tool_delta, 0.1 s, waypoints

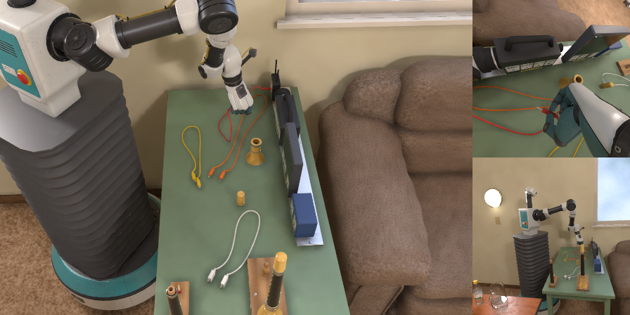R 19 1048 1122, -22 91 35, 64 41 -65, 0, tips 19 35 106, 19 55 108, 7 45 63, -10 43 56, -22 42 51. Base. Camera 1922, 1 76 65, 100 -1 0

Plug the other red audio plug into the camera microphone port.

R499499499503502501499t500505497i501495498m500500500r500500500l500500500 B500500500
